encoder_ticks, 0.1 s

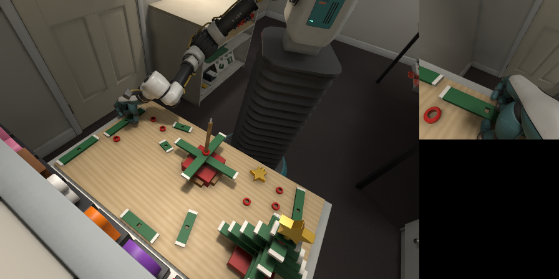R joints 3 43 75 1 -76 121, 372 -655 22, 32 -15 -94, -42 -91 0, 24, tips 16 20 107, 16 74 108, 6 43 74, -10 41 66, -21 39 59. Torso joints 363. Base. Camera 907 -302 637, -64 -1 -77, -15 98 11
2083,2532,2906,2058,1179,3420,24,16,20,107,16,74,108,6,43,74,-10,41,66,-21,39,59,363,0,0,2048

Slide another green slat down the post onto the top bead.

2093,2516,2880,2039,1198,3419,24,17,19,107,16,74,108,6,43,74,-10,41,65,-21,39,59,363,0,0,2048
